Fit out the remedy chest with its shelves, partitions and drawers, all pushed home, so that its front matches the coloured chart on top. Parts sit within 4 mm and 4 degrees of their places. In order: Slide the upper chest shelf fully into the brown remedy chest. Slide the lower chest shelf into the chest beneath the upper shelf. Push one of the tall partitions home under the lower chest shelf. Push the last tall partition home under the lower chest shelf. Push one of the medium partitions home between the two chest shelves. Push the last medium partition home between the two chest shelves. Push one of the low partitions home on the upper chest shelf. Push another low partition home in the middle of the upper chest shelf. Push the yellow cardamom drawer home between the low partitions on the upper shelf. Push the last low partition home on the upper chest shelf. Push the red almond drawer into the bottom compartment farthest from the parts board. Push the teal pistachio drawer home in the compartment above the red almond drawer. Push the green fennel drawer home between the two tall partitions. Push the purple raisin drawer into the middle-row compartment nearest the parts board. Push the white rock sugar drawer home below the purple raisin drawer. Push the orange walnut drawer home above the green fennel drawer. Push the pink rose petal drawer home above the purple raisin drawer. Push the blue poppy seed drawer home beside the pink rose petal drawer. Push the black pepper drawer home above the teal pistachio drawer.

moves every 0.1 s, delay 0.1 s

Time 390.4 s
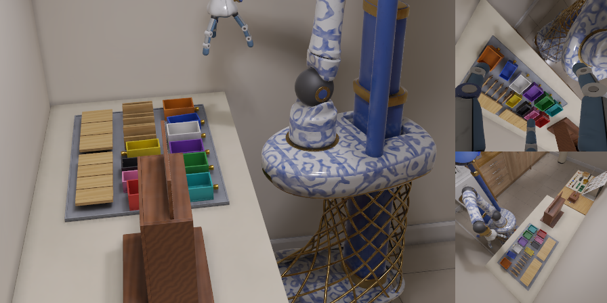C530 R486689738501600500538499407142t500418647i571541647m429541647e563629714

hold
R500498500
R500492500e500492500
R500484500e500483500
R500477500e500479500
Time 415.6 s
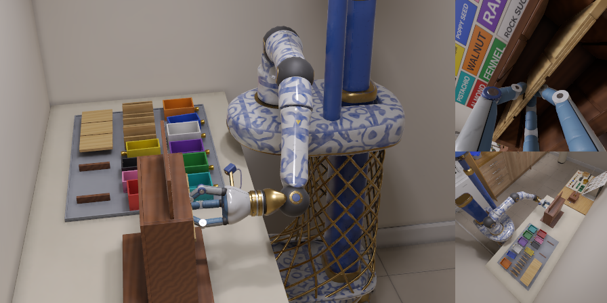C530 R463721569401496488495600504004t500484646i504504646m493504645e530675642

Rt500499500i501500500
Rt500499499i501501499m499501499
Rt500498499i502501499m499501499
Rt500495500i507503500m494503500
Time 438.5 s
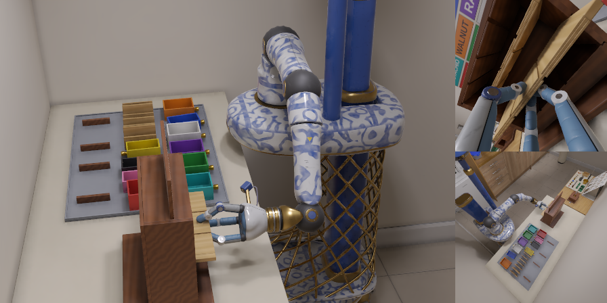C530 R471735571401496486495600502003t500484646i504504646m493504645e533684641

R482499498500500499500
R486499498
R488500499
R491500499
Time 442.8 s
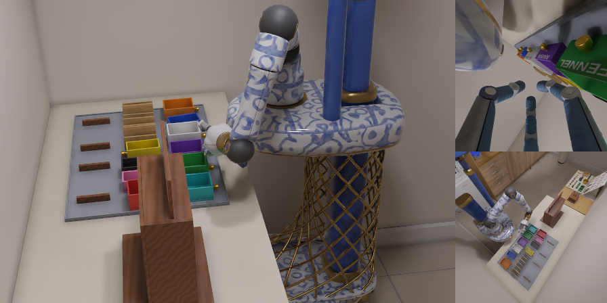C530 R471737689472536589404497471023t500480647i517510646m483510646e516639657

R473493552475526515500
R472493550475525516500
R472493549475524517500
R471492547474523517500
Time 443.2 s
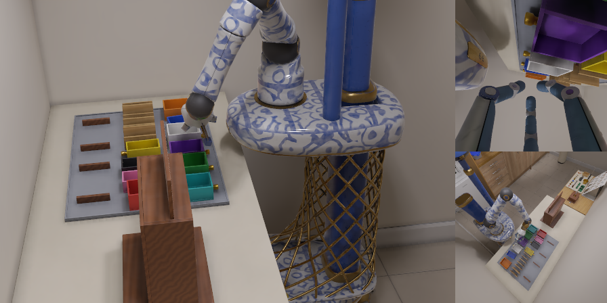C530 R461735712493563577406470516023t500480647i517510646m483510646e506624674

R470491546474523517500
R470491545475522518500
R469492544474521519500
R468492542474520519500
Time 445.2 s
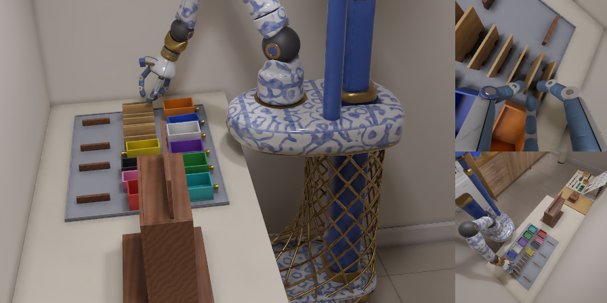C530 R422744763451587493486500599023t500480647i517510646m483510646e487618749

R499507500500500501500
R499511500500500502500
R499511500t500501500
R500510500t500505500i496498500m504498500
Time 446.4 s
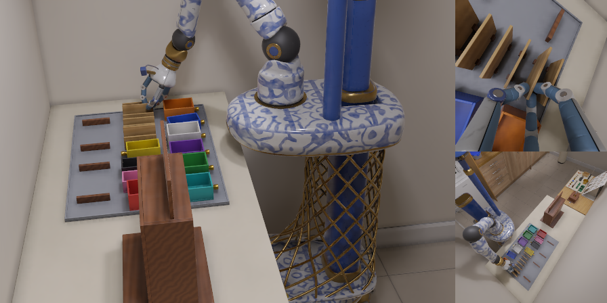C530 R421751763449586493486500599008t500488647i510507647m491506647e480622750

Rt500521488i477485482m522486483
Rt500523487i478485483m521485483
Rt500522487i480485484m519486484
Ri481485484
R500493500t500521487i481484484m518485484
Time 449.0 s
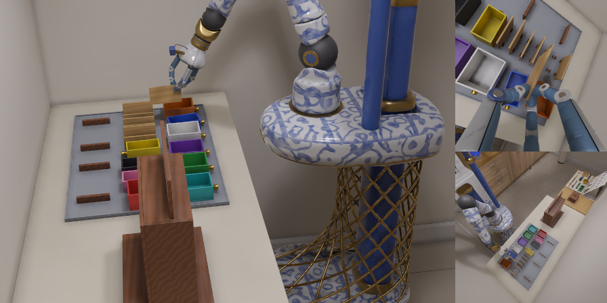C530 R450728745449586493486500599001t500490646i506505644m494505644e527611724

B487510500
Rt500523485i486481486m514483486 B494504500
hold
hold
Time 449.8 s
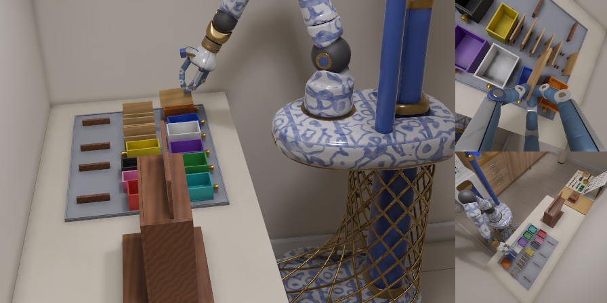C530 R455728742449586493486500599001t500490646i505505644m494505644e531611721

R502498475500500498500
R502497458501500497500
R503496445501500496500
R503495439501500495500
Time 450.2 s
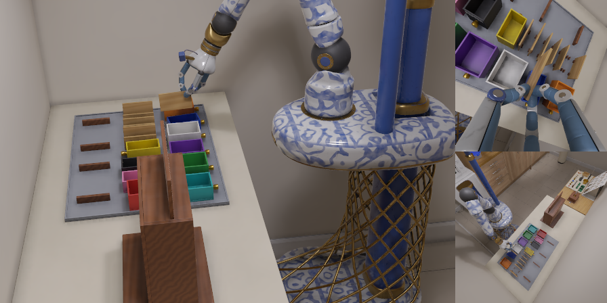C530 R456728731452587493486500599001t500490646i505505644m494505644e532609716

R504496436500500495500
R505497435500500495500
R507497435500500496500
R509497434500500497500
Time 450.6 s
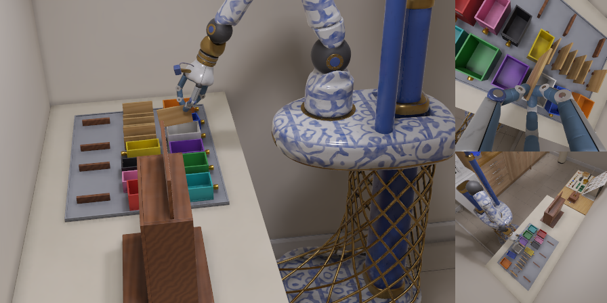C530 R457726701459591494486500599001t500490646i505505644m494505644e536607698

R512498434500500497500
R514500434500500497500
R516501435
R518501436499500499500
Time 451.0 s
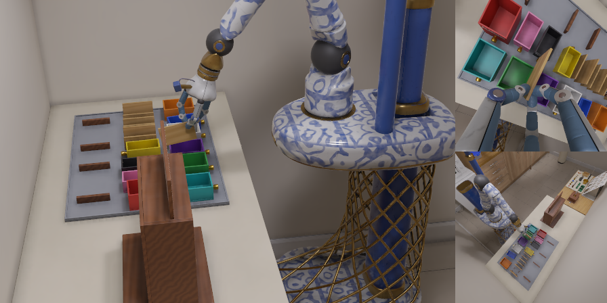C530 R462726672463593495486500599001t500490646i505505644m494505644e541609682

R520502437
R522504438499500500500
R524505438499500501500
R527505440499500502500
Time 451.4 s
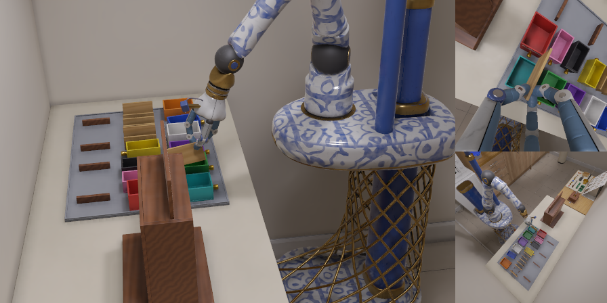C530 R470727644463593495487500599001t500490646i505505644m494505644e549613666

R528506441499500502500
R530507443499500503500
R531508444498499504500
R533509445498499504500
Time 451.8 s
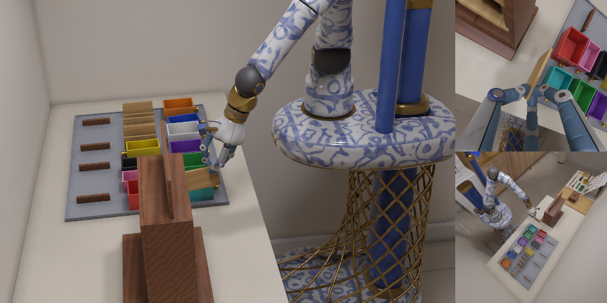C530 R481730618459591495487500599001t500490646i505505644m494505644e562622652

R534510447499500505500
R531509453499500505500
R525508459498500504500
R509507465498500504500e510522484
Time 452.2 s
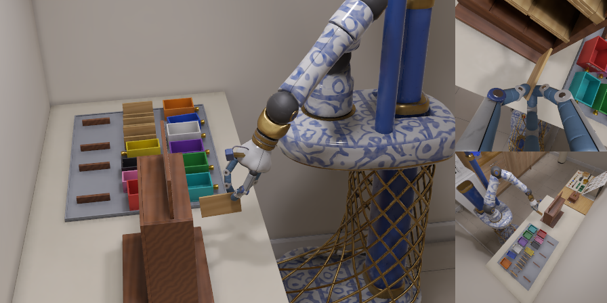C530 R493734597454588494487500599001t500490646i505505644m494505644e574631643

R495506468499499503500
R484503479
R480501490499500501500
R486499497
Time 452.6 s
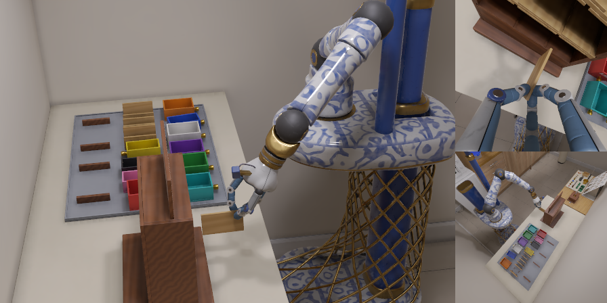C530 R491736584450586493487500599001t500490646i505505644m494505644e573640635

hold
hold
hold
hold
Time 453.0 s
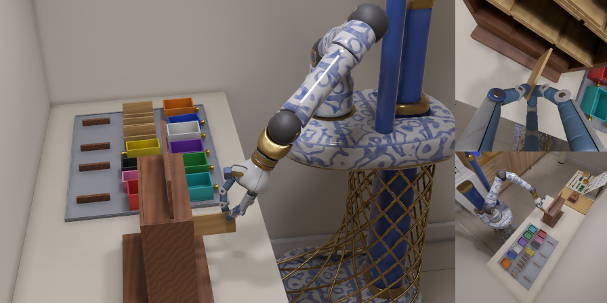C530 R489736583449586493487501599001t500490646i505505644m494505644e572640635

R498501501
R496501502499499501500
R495501502498498501500
R495501502499499501500
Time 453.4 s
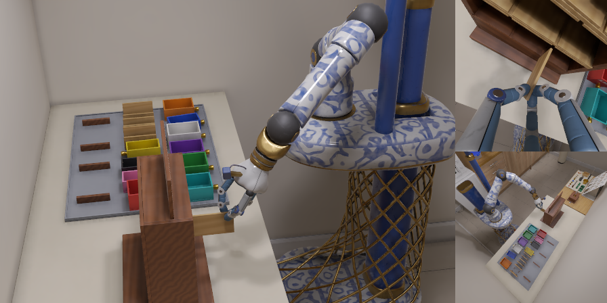C530 R487737584449585491486502599001t500490646i505505644m494505644e571640635

R494501501
R494501499
R495500499
R494500500
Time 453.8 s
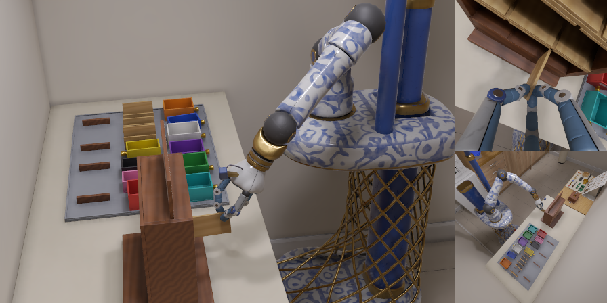C530 R485737584448585491485502599001t500490646i505505644m495505644e570640635

R494500500
R495500500
hold
R500500500
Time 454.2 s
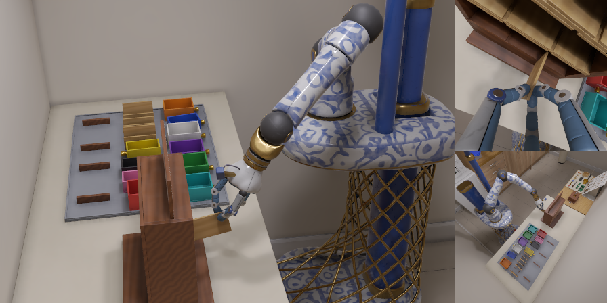C530 R484737584448585491485502599000t500490646i505505644m495505644e568640635

hold
hold
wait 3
R506500501
R510500502
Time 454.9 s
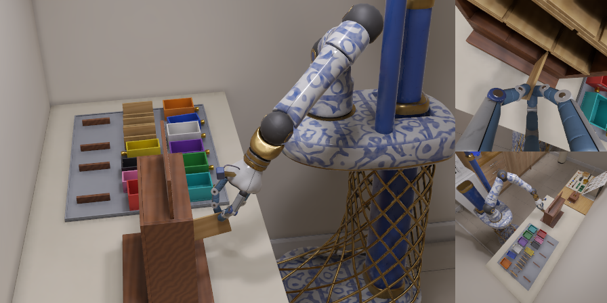C530 R485737584448585491485502599000t500490646i505505644m495505644e569640635

R508500502
hold
hold
hold
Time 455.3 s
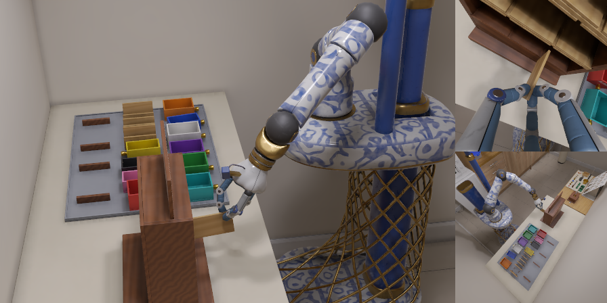C530 R487737584448585491486502599000t500490646i505505644m495505644e571640635

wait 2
R504500500499500503500
R508499500499500506500
R506498500500500507500
R501498499500500506500
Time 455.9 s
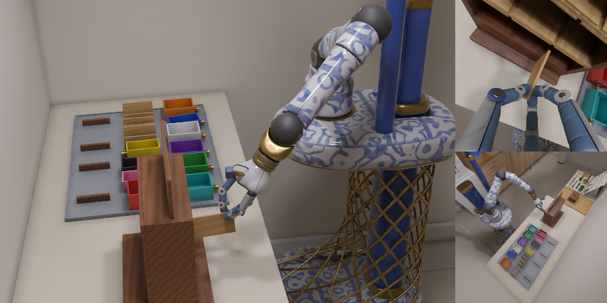C530 R489737584443582490485502599000t500490646i505505644m495505644e578643635

R499499499500500504500
hold
hold
hold
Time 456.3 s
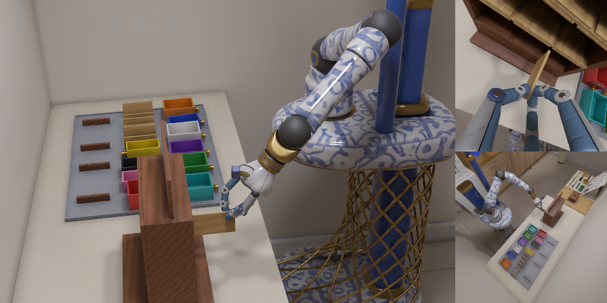C530 R488736584440579490485501599000t500490646i505505644m495505644e580644634

R499501500
R497501500499500501500
R495501500
R495500500
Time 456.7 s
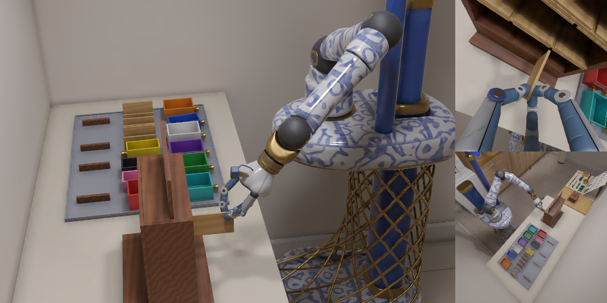C530 R487737584439578490485501599000t500490646i505505644m495505644e580645634

R494499500
R494499500
R495500499
R495500499
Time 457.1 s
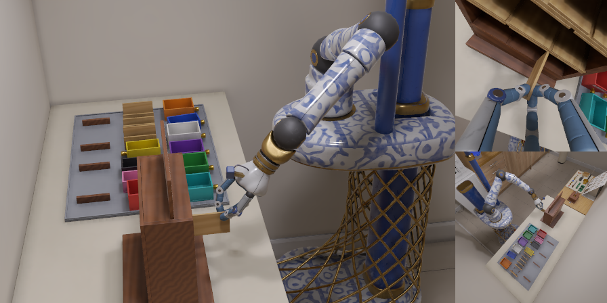C530 R485737584439578490485501599000t500490646i505505644m495505644e578645633

R495499499
R497499500
hold
hold
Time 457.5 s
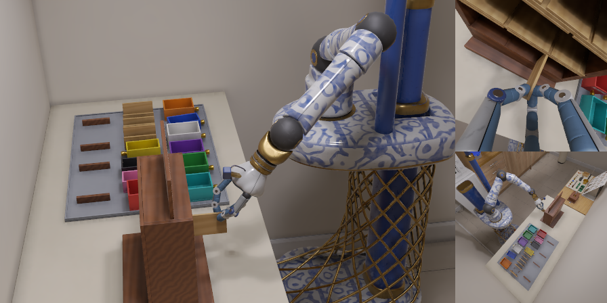C530 R483737583439578490485502599000t500490646i505505644m495505644e576645633

R495500500
R490500499
R487499498
R486499498
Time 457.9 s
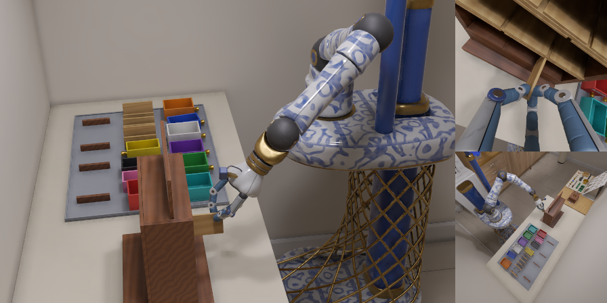C530 R480736583439578490485501599000t500490646i505505644m495505644e573645632

R487500498
R489500498t500516491i484489487m516489488
R492499499t500506497i494496496m506496496
R494499500t500499500i501500500m499500500
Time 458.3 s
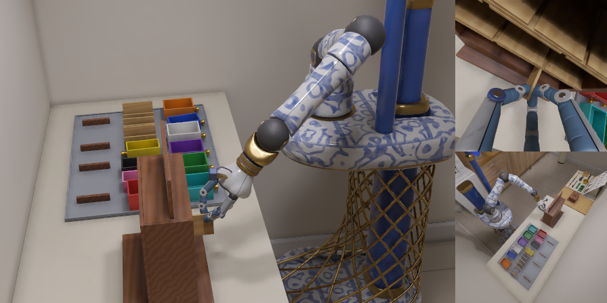C530 R475736582439578490485501599001t500490646i505506644m495506644e569646631

R496499499t500499500i501500500m499501500
R497500499t500498500i501501500m499501500
Rt500498499i502501499m498501499
R499500501t500495499i505502500m495502500
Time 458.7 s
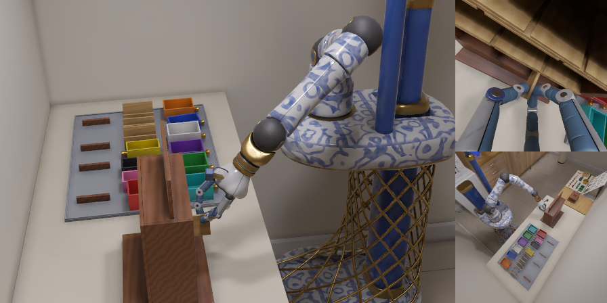C530 R474736582439578490485502599007t500487646i507507645m492507644e568647631

R500499502t500494500i508503501m493502501
R501500503i508502502m493502502
R510506504500500503500t500497501m495502502
R519511504500501506500i503501501m496501501
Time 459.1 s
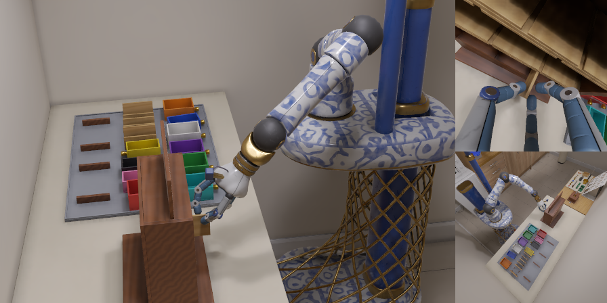C530 R475737583438577490485501599020t500481646i515509646m485509646e571647631

R527514504499501508500
R527515503499501508500
R520511499500501506500i501500500
R511506493500501504500
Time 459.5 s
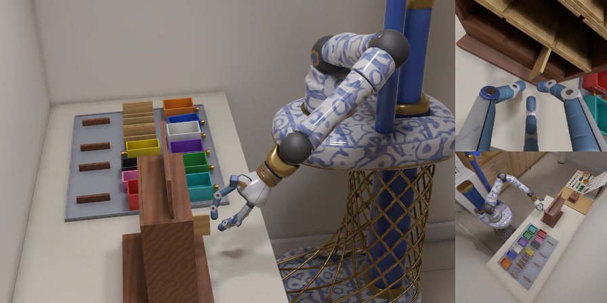C530 R486743583429570490487500599023t500481647i516510646m483510646e587657630

R499503491
R489500492
R480500495
R476499496
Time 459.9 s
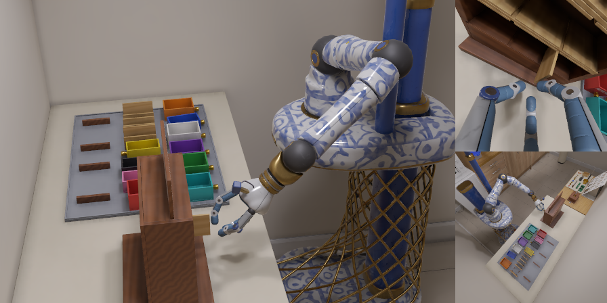C530 R482744580428569491487500599023t500481647i517510646m483510646e584661627

R475499496
R477499496
R483499497
R490499499
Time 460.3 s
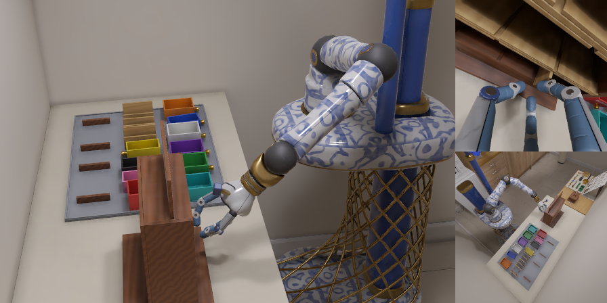C530 R473743579428569491487500599023t500481647i517510646m483510646e577661626

R496500500
hold
hold
hold
R510499502
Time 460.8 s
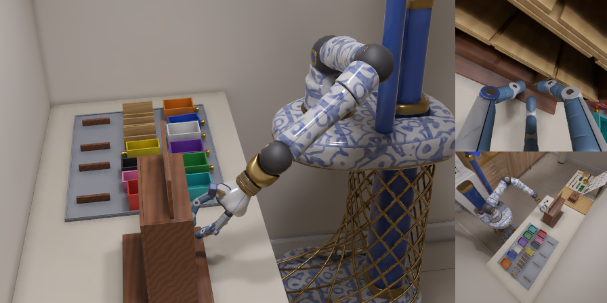C530 R471744579428569491487500599023t500481647i517510646m483510646e575662625

R521499504
R525500510
R522500515
R508500522500500499500
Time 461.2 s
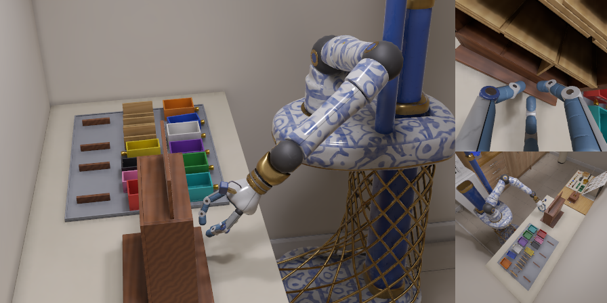C530 R479743582428569490487500599023t500481647i517510646m483510646e584659628

R493499529
R479499539501500498500
R472499547501500498500
R469498551500500498500
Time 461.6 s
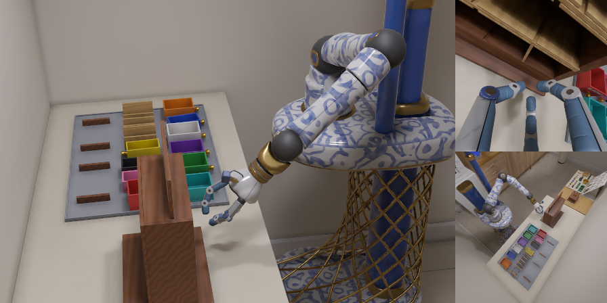C530 R475743596430571490487500599023t500481647i517510646m483510646e577649631

R468498554500500498500
R469498555501500497500
R470498555e452473517
R471498556500500498500e453478520
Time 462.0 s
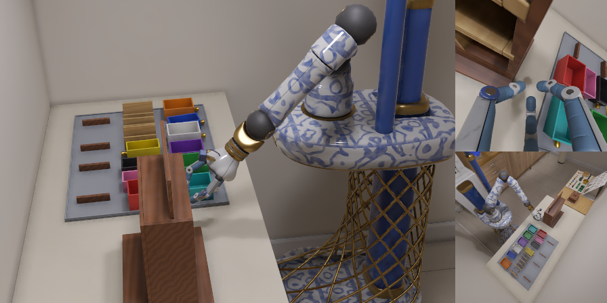C530 R462743621432573490486501599023t500481647i517510646m483510646e557636637

R472499556500500497500
R473499556
R474498557501500498500
R476498557501500497500
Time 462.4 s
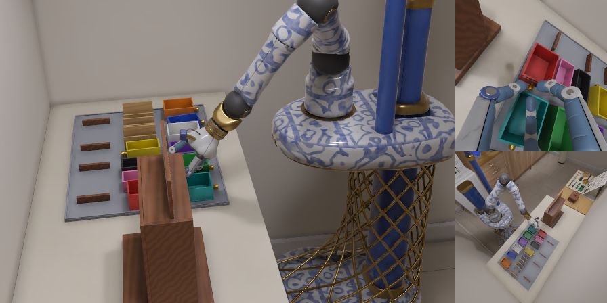C530 R451742646434575490486501599023t500481647i517510646m483510646e536628650

R476499558e459489537
R476499559500500498500e463492537
R478498559500500497500e465493540
R479498560e469494543
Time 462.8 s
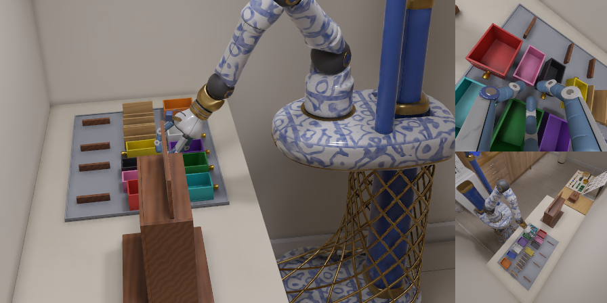C530 R443742669436577490486501599023t500481647i517510646m483510646e523625663

R479498560500500498500e472497544
R481499559500500498500
R482499560500500498500
R483499560500500497500e482503542
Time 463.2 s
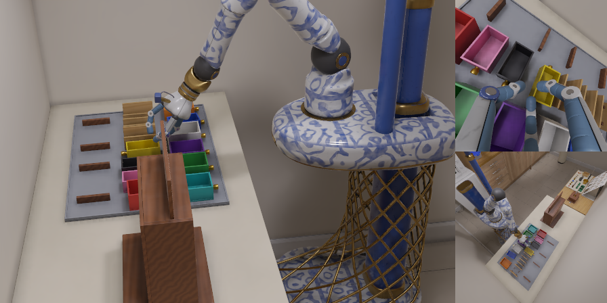C530 R434741699439579490486501599023t500481647i517510646m483510646e509623688

R484498557
R488499546501500498500
R492500533
R495503520
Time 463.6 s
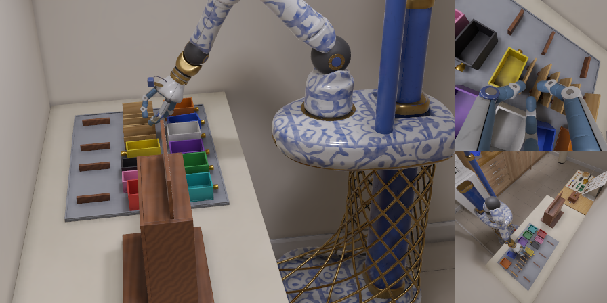C530 R428741720442581490486501599023t500481647i517510646m483510646e505625699

R498506509
R499505502
hold
hold
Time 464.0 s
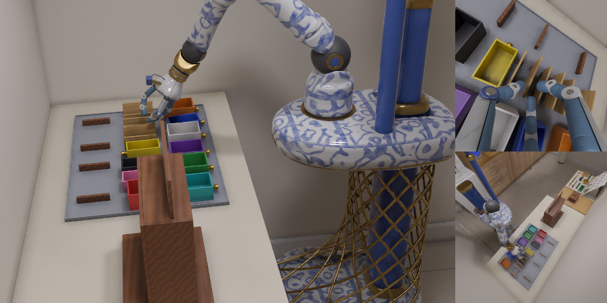C530 R427743725442581491486501599023t500481647i517510646m483510646e503627702

R500505501501500499500
R500512502
R500515502501501499500
R500513501t500503500i498499500m502499500
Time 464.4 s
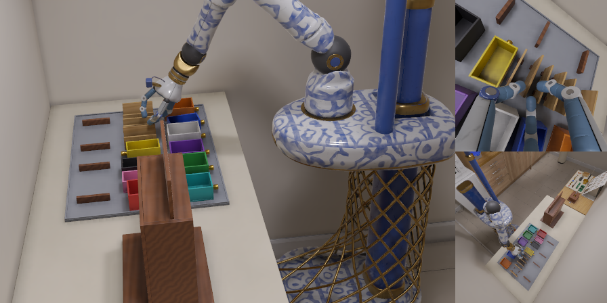C530 R427747726443582492486500599023t500481647i517510646m483510646e500630702

R500511500t500505500i497498500m503498500
R500508500t500505500i497498500
R500505500t500505500i496498500m504498500
R500503500t500505500i496498500m504498500
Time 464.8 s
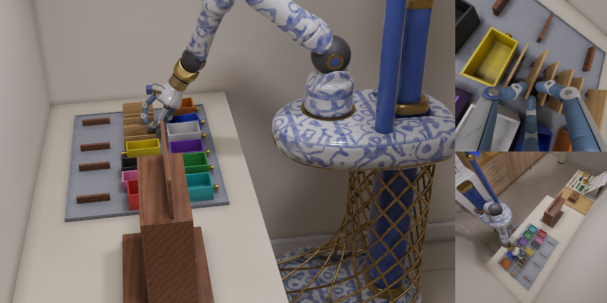C530 R427751726443582492486500599016t500485647i514508646m485508646e498632701

Rt500505500
Rt500505500i496498500m504498500
Rt500499500i496497500m499500500
Rt500499499i496497500m499500500
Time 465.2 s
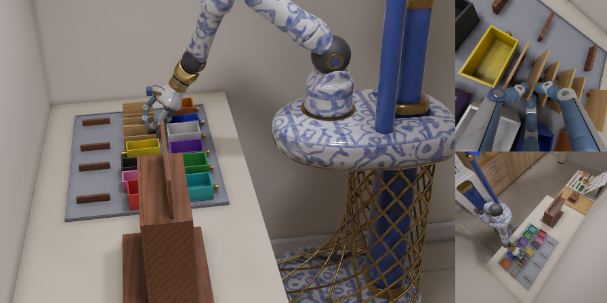C530 R427752726443582492486500599010t500489647i512508647m488507647e497633701

Ri495496500
Ri495496499
Ri499498499
Rt500510496i490493493m511494495
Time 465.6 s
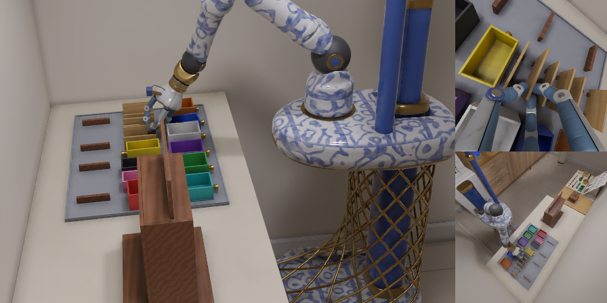C530 R427752726443582492486500599009t500487647i508505648m488507647e497633701

Rt500518490i481488485m520488487
Rt500523486i475484478m526485480
Ri477484480m521487483
Rm521487483
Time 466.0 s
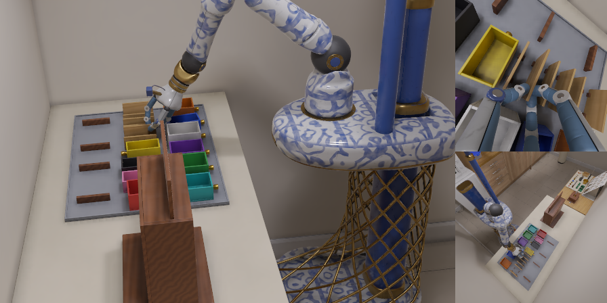C530 R427752726443582492486500599001t500490646i504505645m493505644e497633701

Ri478484481
Ri478483481
hold
R500498501
R501489500
R503478498e515484498
R508469490
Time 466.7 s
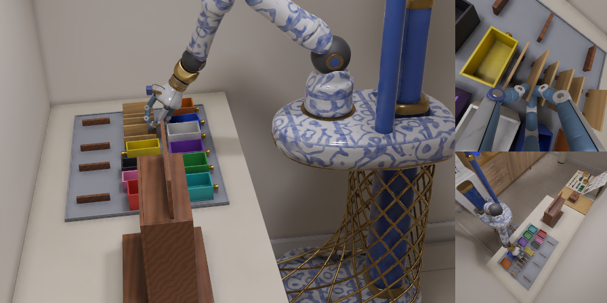C530 R427748726443582492486500599000t500490646i504505645m494505644e501629701

R515465481
R523474473i479483481
R528486465
R532495458
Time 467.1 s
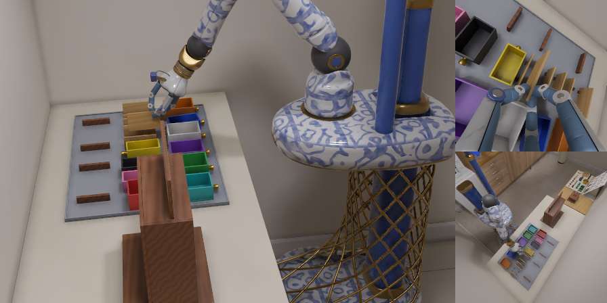C530 R435736716443582493487500599000t500490646i504505645m494505644e514618697

R537499453500500500500e526489470
R538501451
R537501449i480482482
R535501449501500500500
